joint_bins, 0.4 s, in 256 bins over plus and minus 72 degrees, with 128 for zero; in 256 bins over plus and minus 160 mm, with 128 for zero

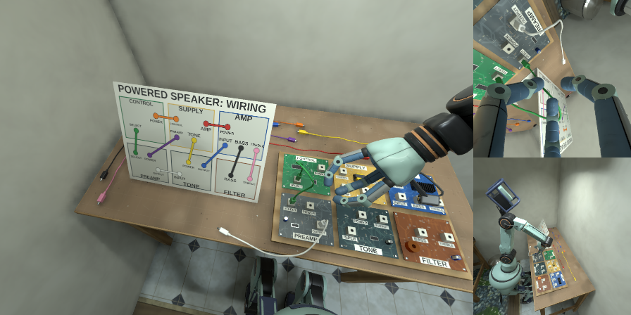R joints 16 -3 120 31 84 -146, 260 46 196, -29 57 -77, -35 68 64, 27, tips 0 -21 146, 19 11 146, -19 11 146. Torso joints 159. Base. Camera 50 223 595, 53 11 -84, 20 -98 0

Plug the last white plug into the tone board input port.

128 128 128 128 128 128 48 128 128 128 128 128 128 128 128 128 128 130 176 128
